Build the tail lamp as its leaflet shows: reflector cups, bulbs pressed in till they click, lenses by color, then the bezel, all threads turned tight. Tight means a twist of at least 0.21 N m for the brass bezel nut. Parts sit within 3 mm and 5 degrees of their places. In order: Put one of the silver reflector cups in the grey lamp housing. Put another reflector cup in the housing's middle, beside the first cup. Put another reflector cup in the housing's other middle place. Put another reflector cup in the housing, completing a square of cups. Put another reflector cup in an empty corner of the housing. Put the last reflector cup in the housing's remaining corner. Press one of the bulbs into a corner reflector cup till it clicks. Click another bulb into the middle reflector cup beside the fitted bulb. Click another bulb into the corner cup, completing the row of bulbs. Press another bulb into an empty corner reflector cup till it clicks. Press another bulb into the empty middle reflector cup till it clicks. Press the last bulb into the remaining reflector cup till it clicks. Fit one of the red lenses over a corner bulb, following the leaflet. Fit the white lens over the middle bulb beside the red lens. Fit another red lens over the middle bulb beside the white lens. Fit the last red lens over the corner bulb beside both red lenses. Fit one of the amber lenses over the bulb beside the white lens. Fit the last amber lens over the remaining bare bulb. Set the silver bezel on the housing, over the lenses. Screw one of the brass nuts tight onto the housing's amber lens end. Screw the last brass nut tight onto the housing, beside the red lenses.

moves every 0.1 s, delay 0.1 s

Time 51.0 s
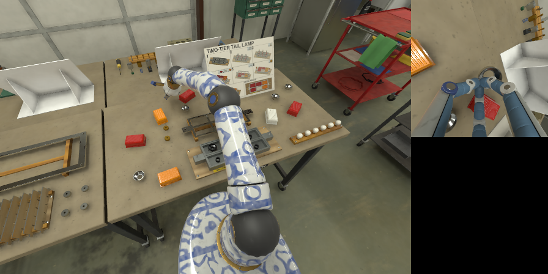C553 R453653445470581551550468580000t500492645i507505646m494503645e515585348

R548484459497482488500
R551493457496480487500
R552498457495478486500m510497495e547477483
R552499457494476486500
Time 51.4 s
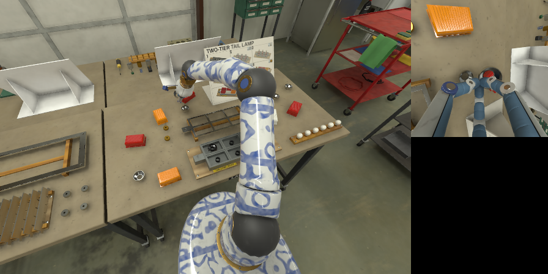C553 R473647428473587541523464591000t500493645i507505646m494503645e532567341

R553500457494475487500m510498495
R552500458493474488500i487489491
R553500458493473488500i488490491
R553501458493473489500e538496479
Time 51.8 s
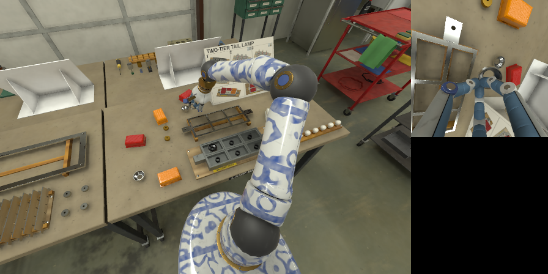C553 R495647410477594525483470594000t500493645i508504646m494503645e550560332

R552500458493473491500e538498478
R552500458492474492500e536499477
R550501459492476494500
R548502461493478495500
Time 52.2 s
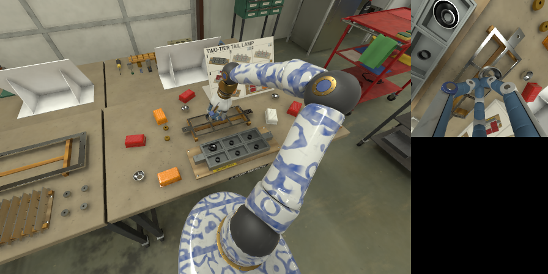C553 R516647392483598510447482583000t500493645i508505646m494503645e565558322

R543503466494482497500
R537506470494485497500
R529512477495489498500
R521516483497492499500
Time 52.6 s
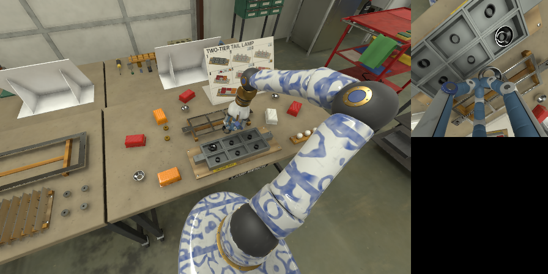C553 R533649377486599499427491568000t500493645i508504646m494503645e576557312

R513517489498495499500e511508498
R508514493
R504508497499499500500t500509495i488489491m509499496
R501503499
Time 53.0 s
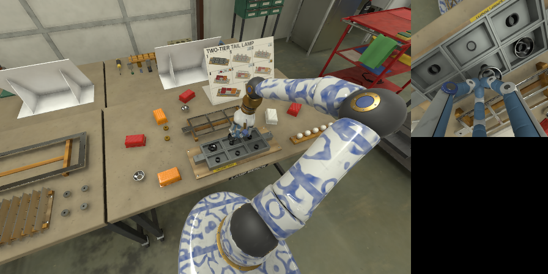C553 R538656373487599496423493564000t500493645i508504646m494503645e580559310

hold
hold
R500504500
R499508500499500501500
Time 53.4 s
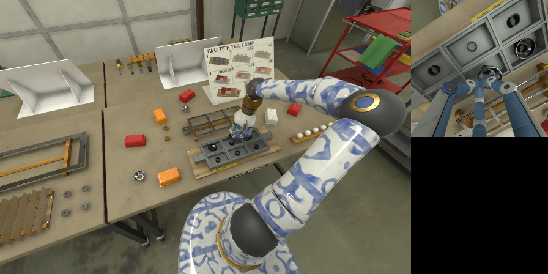C553 R538656373487599495423493564000t500493645i508504646m494504645e581560310

R499510500
R500510500
R500509499500500501500t501510494i488490491
R500507500t501508496i491492494m506499497
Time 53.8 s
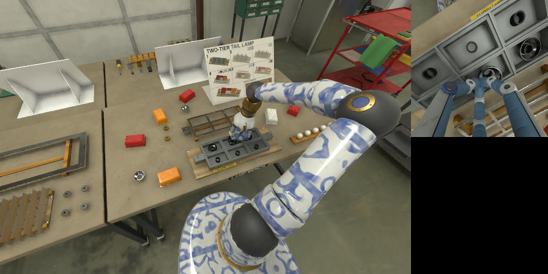C553 R538661373486599494423493564000t500493645i508504646m494504645e581562312

R500504500t500502499i497497498m502500499
R500501500t500499500i501500500m499500500
Rt500499500i501500500m499501500
Rt500498500i501501500m498501500
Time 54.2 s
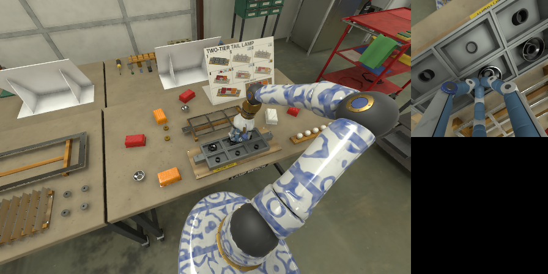C553 R538662373485599494423492564002t500491646i509505647m493504645e582563313

Rt500498500i501501499m498502500
Rt500497500i502501499
Rm498501500
Rt500498500m498501500
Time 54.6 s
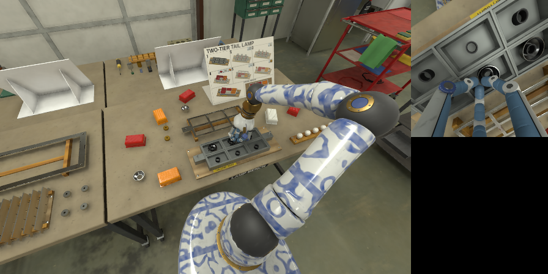C553 R538662373485599494423492564007t500489646i511506646m491506645e582563313

R500499500t500498501m497501501
R500498500i501501501m498501501
R500497500
R500496500t500499500
R500497500
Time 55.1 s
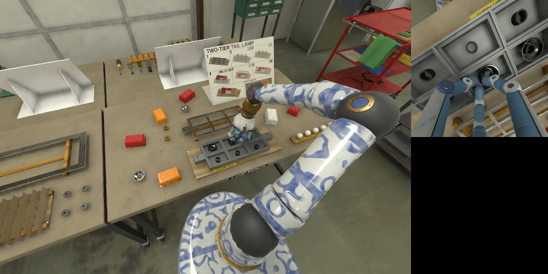C553 R538661373485599494423492564012t500486647i513507647m488507646e582563312

Rm499501500
hold
hold
R499484500t500498500i501501500m498501500
R496469503500501500500
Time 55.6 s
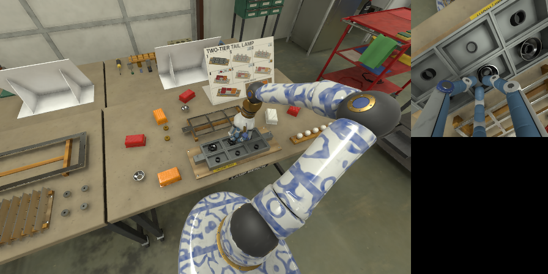C553 R538661373485599494423492564013t500486646i513507647m488507646e582562312

R482467516500506499500t500499500e486491506
R466476531500512499500
R456487541499516499500
R453494543500519499500
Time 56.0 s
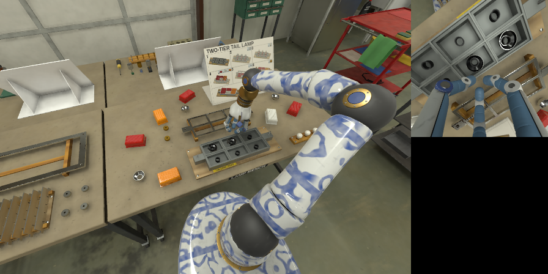C553 R531649380486599496429493570016t500484646i514508647m486508646e576559315

R452498544501521499500e462512538
R452500544501522499500e461516536
R452501545501522500500e458518534
R453501544501523500500e455520531
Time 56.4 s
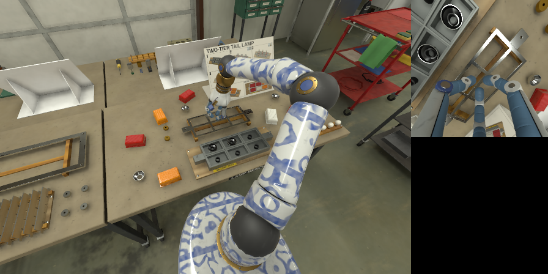C553 R511647398487599499452495588016t500484646i514508647m486508646e559564331

R454502543502522500500e453523528
R456504541502520500500e451527526
R461509537502517500500e454530522
R467515531502514500500
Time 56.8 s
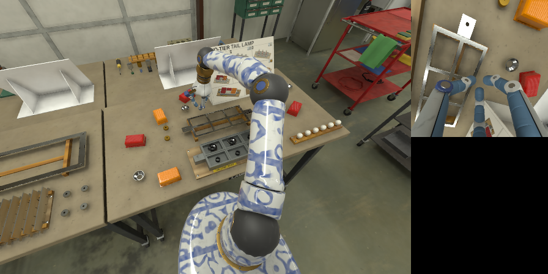C553 R492648416487599503481495598016t500484646i514508647m486508646e540574344

R476521523502510500500
R484524516501508500500
R491523511501505500500
R494518507
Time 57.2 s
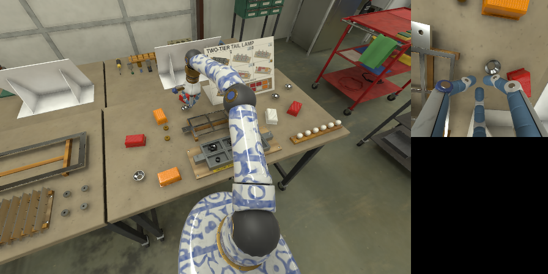C553 R482656426488599505497494600016t500484646i514508647m486508646e525587350

R497510504502501500500
hold
hold
hold
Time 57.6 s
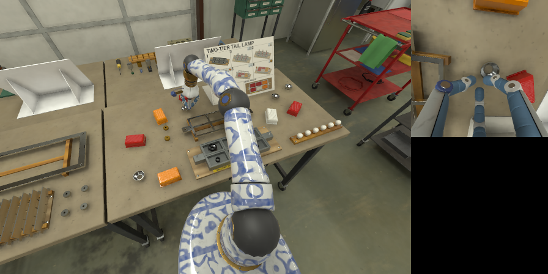C553 R480661428488599507499493600016t500484646i514508647m486508646e523590351

R499510503500500501500
R498520505
R497522505
R498516502
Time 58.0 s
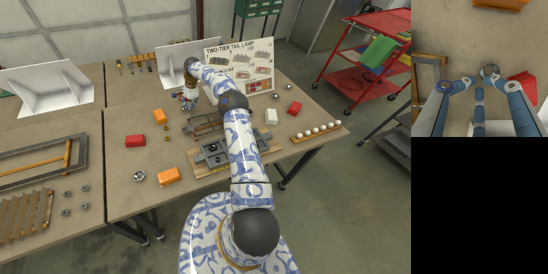C553 R480665429487599507499493600016t500484646i514508647m486508646e522593352

R499508501
hold
R500500500
Rt500502500i497498499m502499500
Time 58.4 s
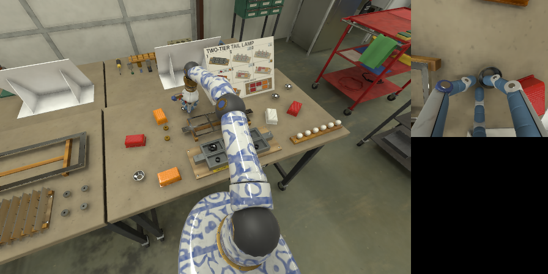C553 R479669430487599507499493600016t500484646i514508647m486508646e520596352

Rt500505500i495497499m504498500
Ri496497500
Rt500505500i496497500m504498500
Rt500505500i496498500m504498500
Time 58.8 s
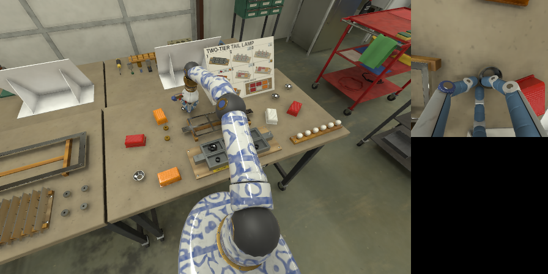C553 R479669430487599507499493600009t500488646i510506646m489507646e521596352

Rt500505500i496497500m504498500
Rt500501500i499500500m504497500
Rt500503498i495497497m504497497
Rt500507496i489494493m509495494
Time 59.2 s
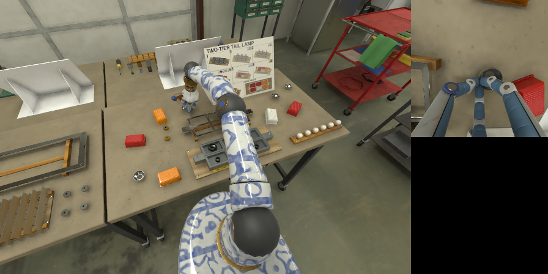C553 R479669430487599507499493600003t500491647i509505648m492504647e521596352

Rt500511494i485491490m513494492
Rm512495493
hold
Rt500509495i486491491
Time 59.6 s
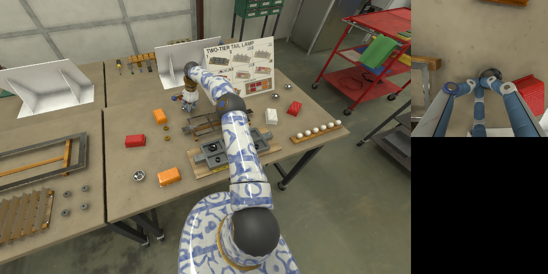C553 R479669430487599507499492600000t500493646i508505647m493503646e521596352

Rm511496493
hold
R500498499
R501488497
R502476493500499500500i486490490
R507462486500498500500
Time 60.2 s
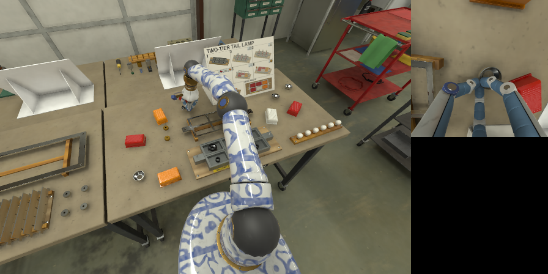C553 R479666429487599507499493600000t500493646i508505647m494504645e522594352

R513453479500495500500e527459488
R526460467500490499500e542453481
R539473456499486499500e552453474
R547487450499483499500e555459468
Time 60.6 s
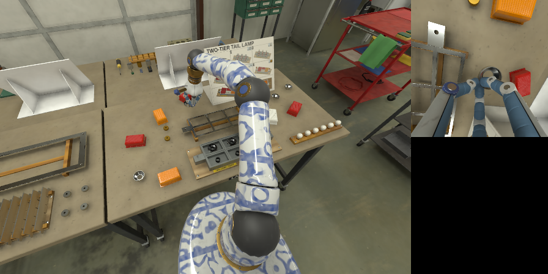C553 R487650418487599507489491599000t500493646i508505646m494504645e533578346

R550495448498480499500m510497494e552467466
R550499448498479499500e548473464
R550499449498478500500e545478463
R550500449498478500500e542482460
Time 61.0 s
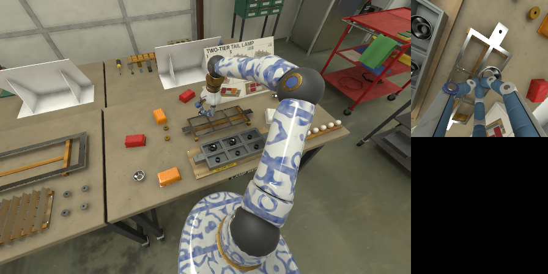C553 R507648397487599503463492592000t500493646i508505646m494504645e555562332

R550500449498478500500e538485459
R548501450498480500500e535488458
R546501453499482500500e532491458
R542503458499484500500
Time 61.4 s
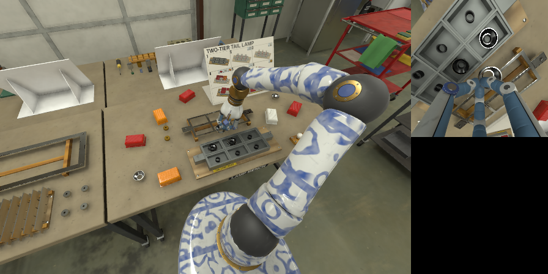C553 R527648376487599499437492578000t500493646i508505646m494504645e571554314

R537505463498487500500
R528511471498490500500
R521515479499493500500
R514517486499495500500
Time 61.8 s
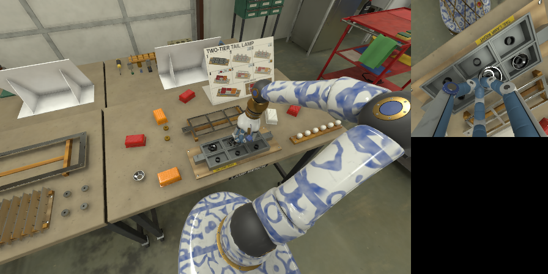C553 R541651362487599496425492566000t500493646i508505646m494504645e580552299

R508515492t501508495i486489490m510497495
R503509496
hold
hold
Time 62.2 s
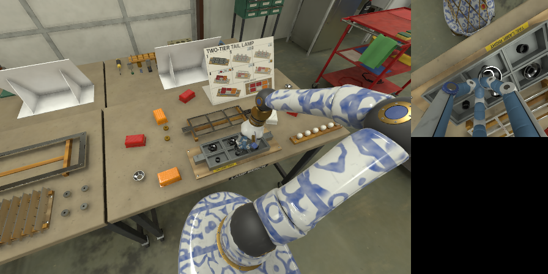C553 R544656358487599495423493563000t500493645i508504646m494504645e583554298

hold
R500504500
R501508499t501508496m509498496
R500510499e505506503
R500510499
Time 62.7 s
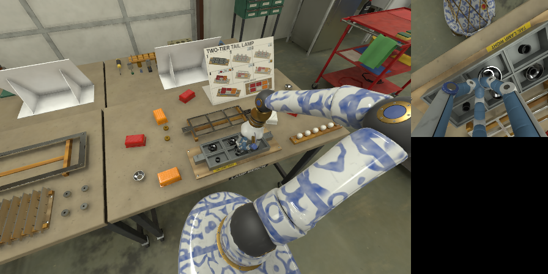C553 R544658358487599495423493563000t500493645i508504646m494504645e583555298

R500510499
R500508500t501506497i489492493m507499497
Rt500503499i496497498m503500499
R499503500t500500499i500501500m500501500
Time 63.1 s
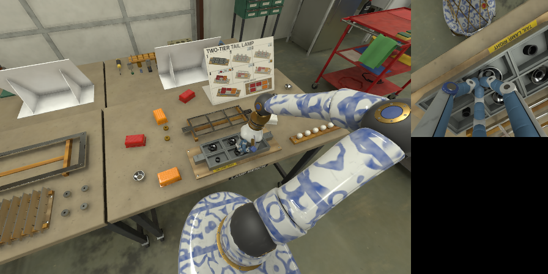C553 R544662358487599495423493563001t500492646i508504647m493503646e584557300

Rt500500499i501501500m499501500
Rt500499499m499501499
Rt500498500i502501500m498502500
Rt500496500i503502500m498502500
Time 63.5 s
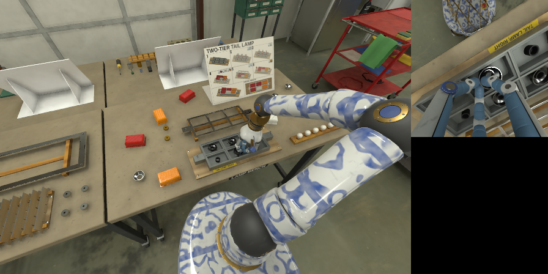C553 R544662358487599495423493563003t500491646i510505647m492504646e584557300

Rt500497500
Rt500497500m498501500
Rm498501501
Rt500498501m498501501
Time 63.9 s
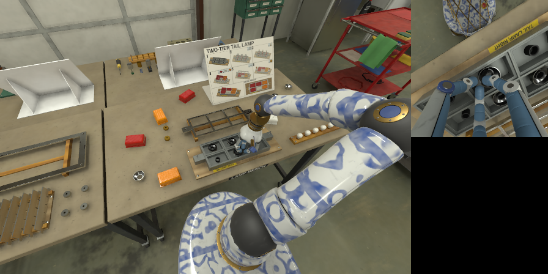C553 R544662358487599495423493563011t500487646i513507647m489507646e584557300

R500499500
R500498500
R500497500m499500500
R500496500
hold
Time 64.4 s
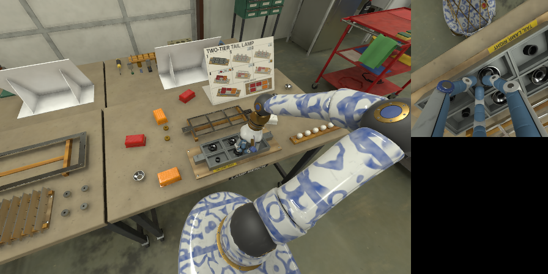C553 R544661358487599495423493563013t500485647i513507647m488507647e584556300

hold
hold
R499483499t500499500i501501500m498501500
R495468498
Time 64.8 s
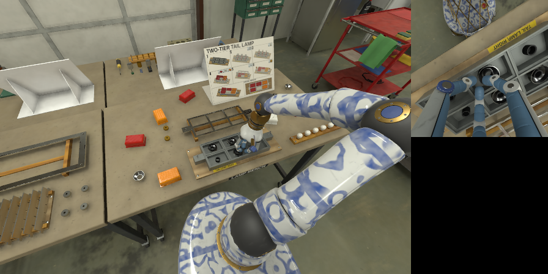C553 R544660358487599495423493563013t500485647i513507647m488507646e584556300

R476467493m499501500
R454475489e479483499
R440486486e475485508
R436495485e473487515
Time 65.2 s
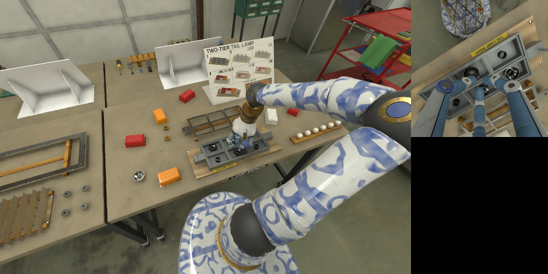C553 R531648355488599495423493563016t500484647i514508647m486508646e578549296

R435499484e470489518
R434500484e468491520
R434500483e466493521
R434500483e464495521
